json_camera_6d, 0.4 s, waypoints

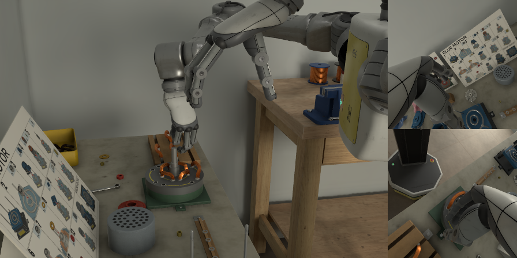R -35 36 1210, -18 73 65, 42 66 -62, 17, tips 16 34 135, 25 67 135, 6 67 136, -11 43 71. L 59 -55 693, 0 94 35, 97 -8 22, 104, tips 9 10 133, 25 -112 135, 6 -113 135, -11 -113 131. Base. Camera 566, 0 -94 -35
{"right": {"position": [-0.035, 0.036, 1.210], "rotation": [0.888, -0.162, 0.430, 0.422, 0.658, -0.623], "gripper": 0.017, "thumb": [0.016, 0.034, 0.135], "index": [0.025, 0.067, 0.135], "middle": [0.006, 0.067, 0.136], "ring": [-0.011, 0.043, 0.071]}, "left": {"position": [0.059, -0.055, 0.693], "rotation": [-0.239, -0.342, 0.909, 0.971, -0.082, 0.225], "gripper": 0.104, "thumb": [0.009, 0.010, 0.133], "index": [0.025, -0.112, 0.135], "middle": [0.006, -0.113, 0.135], "ring": [-0.011, -0.113, 0.131]}, "base": [0.000, 0.000, 0.000]}

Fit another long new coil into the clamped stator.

{"right": {"position": [-0.056, 0.032, 1.238], "rotation": [1.000, -0.006, 0.031, 0.026, 0.689, -0.724], "gripper": 0.017, "thumb": [0.015, 0.033, 0.135], "index": [0.025, 0.067, 0.135], "middle": [0.006, 0.067, 0.136], "ring": [-0.011, 0.043, 0.071]}, "left": {"position": [0.059, -0.055, 0.693], "rotation": [-0.239, -0.340, 0.909, 0.971, -0.082, 0.224], "gripper": 0.104, "thumb": [0.009, 0.010, 0.133], "index": [0.025, -0.112, 0.135], "middle": [0.006, -0.113, 0.135], "ring": [-0.011, -0.113, 0.131]}, "base": [0.000, 0.000, 0.000]}
